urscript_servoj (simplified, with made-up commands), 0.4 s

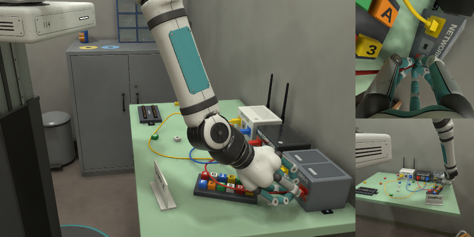R joints 20 80 75 116 36 -115, 776 -113 50, 73 30 -62, 69 -35 64, 7, tips 0 -14 145, 13 -4 146, 4 5 142, -8 11 146, -13 -4 146. Torso joints 861. Base. Camera 659 -753 472, -20 90 -39, 97 23 1
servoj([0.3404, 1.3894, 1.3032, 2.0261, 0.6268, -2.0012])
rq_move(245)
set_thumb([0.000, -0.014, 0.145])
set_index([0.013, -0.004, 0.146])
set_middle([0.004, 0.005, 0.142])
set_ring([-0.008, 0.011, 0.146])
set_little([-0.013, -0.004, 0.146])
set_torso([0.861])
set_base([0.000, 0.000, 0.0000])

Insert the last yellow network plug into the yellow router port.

servoj([0.3295, 1.3988, 1.2698, 2.0082, 0.6140, -1.9694])
rq_move(255)
set_thumb([0.000, -0.006, 0.141])
set_index([0.000, 0.000, 0.139])
set_middle([0.000, 0.001, 0.139])
set_ring([0.000, 0.000, 0.138])
set_little([-0.001, 0.000, 0.139])
set_base([0.000, 0.000, -0.0002])
